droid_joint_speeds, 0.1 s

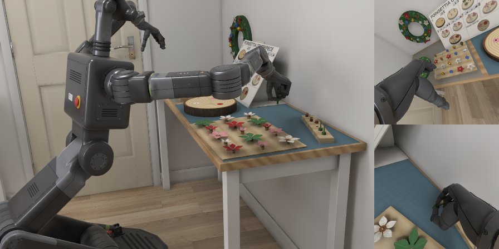R joints 106 48 -88 82 64 -67 45, 677 -295 84, 5 -2 -100, 99 -10 5, 4, tips 18 33 106, 19 58 108, 6 45 63, -10 42 56, -22 42 50. L joints 117 73 -62 102 85 -98 28, 478 395 265, 0 0 -100, -100 0 0, 96, tips 15 12 123, 21 -106 124, 4 -106 125, -13 -107 122, -28 -104 102. Torso joints 158. Base. Camera -425 -1444 501, 48 82 -30, 85 -52 -5

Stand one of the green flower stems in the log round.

[0.02, -0.27, 0.01, 0.15, 0.11, 0.03, -0.05, 1.00, 0.000, 0.000, 0.000, 0.000, 0.000, 0.000, 0.000, 0.000, 0.000, 0.000, 0.000, 0.000, 0.000, 0.000, 0.000, 0.02, -0.01, 0.01, -0.01, 0.00, -0.02, 0.00, 0.00, 0.000, 0.000, 0.000, 0.000, 0.000, 0.000, 0.000, 0.000, 0.000, 0.000, 0.000, 0.000, 0.000, 0.000, 0.000, -0.006, 0.000, 0.000, 0.00]
